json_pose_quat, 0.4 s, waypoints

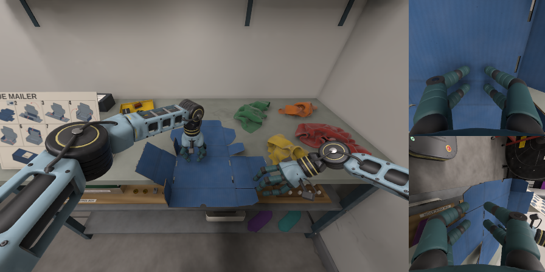R 420 -192 867, -1 74 -67, -1 67 74, 24, tips 19 -20 131, 19 20 131, -19 19 131, -19 -20 131. L 579 44 838, 0 0 -100, -1 100 0, 24, tips 18 20 131, 19 -20 131, -19 -20 131, -19 20 131. Base. Camera 136 -2 1329, 76 0 -65, 0 -100 0
{"right": {"position": [0.420, -0.192, 0.867], "rotation": [0.001, 0.004, -0.914, -0.405], "gripper": 0.024, "thumb": [0.019, -0.020, 0.131], "index": [0.019, 0.020, 0.131], "middle": [-0.019, 0.019, 0.131], "ring": [-0.019, -0.020, 0.131]}, "left": {"position": [0.579, 0.044, 0.838], "rotation": [0.001, -0.004, 1.000, 0.000], "gripper": 0.024, "thumb": [0.018, 0.020, 0.131], "index": [0.019, -0.020, 0.131], "middle": [-0.019, -0.020, 0.131], "ring": [-0.019, 0.020, 0.131]}, "base": [0.000, 0.000, 0.000]}

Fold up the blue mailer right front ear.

{"right": {"position": [0.401, -0.195, 0.855], "rotation": [0.006, 0.006, -0.914, -0.406], "thumb": [0.019, -0.021, 0.131], "middle": [-0.019, 0.020, 0.130]}, "left": {"position": [0.579, 0.045, 0.832], "rotation": [0.000, -0.005, 1.000, -0.001], "gripper": 0.027, "thumb": [0.018, 0.021, 0.132], "index": [0.019, -0.023, 0.132], "middle": [-0.019, -0.018, 0.131], "ring": [-0.019, 0.021, 0.132]}}
